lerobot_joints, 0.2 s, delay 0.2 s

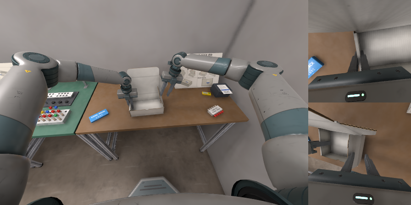R joints 87 32 -93 86 97 -74 50, 674 -120 135, -1 25 -97, 5 -97 -25, 40. L joints 96 22 -123 85 99 -59 62, 663 136 27, 1 0 -100, 5 -100 1, 9. Torso joints 798. Base. Head -4 47. Camera 136 -5 642, 67 -5 -74, -7 -100 0
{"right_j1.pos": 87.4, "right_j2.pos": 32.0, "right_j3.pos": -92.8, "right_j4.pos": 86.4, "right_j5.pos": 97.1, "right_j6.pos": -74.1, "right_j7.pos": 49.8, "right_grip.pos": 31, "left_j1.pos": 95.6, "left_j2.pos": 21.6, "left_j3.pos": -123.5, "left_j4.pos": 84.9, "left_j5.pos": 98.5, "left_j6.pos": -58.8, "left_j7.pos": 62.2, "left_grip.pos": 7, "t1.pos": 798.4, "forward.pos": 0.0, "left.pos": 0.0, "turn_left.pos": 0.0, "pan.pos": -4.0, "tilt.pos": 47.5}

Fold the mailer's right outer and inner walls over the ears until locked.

{"right_j1.pos": 84.1, "right_j2.pos": 29.4, "right_j3.pos": -93.4, "right_j4.pos": 84.9, "right_j5.pos": 94.6, "right_j6.pos": -71.3, "right_j7.pos": 51.0, "right_grip.pos": 46, "left_j1.pos": 95.2, "left_j2.pos": 21.4, "left_j3.pos": -123.5, "left_j4.pos": 84.4, "left_j5.pos": 98.8, "left_j6.pos": -58.9, "left_j7.pos": 61.9, "left_grip.pos": 3, "t1.pos": 798.2, "forward.pos": 0.0, "left.pos": -0.1, "turn_left.pos": 0.0, "pan.pos": -4.0, "tilt.pos": 47.4}
